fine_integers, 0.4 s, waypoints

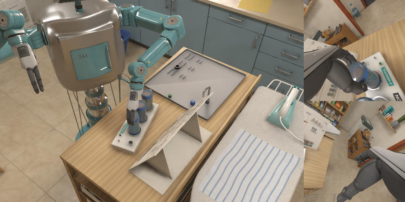R 442 -272 443, 0 0 -100, 100 0 0, 96, tips 15 -12 123, 21 106 124, 4 106 125. L 515 65 146, -1 0 -100, -86 52 1, 64, tips 15 -7 124, 24 -86 125, 6 -86 125. Base. Camera 1342 -221 1142, -63 29 -72, 43 90 0
44201,-27225,44308,22180,22238,19,9600,1502,-1200,12308,2122,10562,12426,404,10631,12533,51495,6500,14571,15402,-27295,-108,6374,1540,-722,12416,2363,-8581,12522,592,-8612,12535,0,0,0

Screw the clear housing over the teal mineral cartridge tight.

44225,-27276,44306,22186,22235,24,9600,1500,-1198,12308,2123,10560,12426,403,10630,12534,51629,6464,14623,25046,-18863,12,6372,1591,-660,12414,2359,-8580,12524,590,-8632,12538,-3,7,0
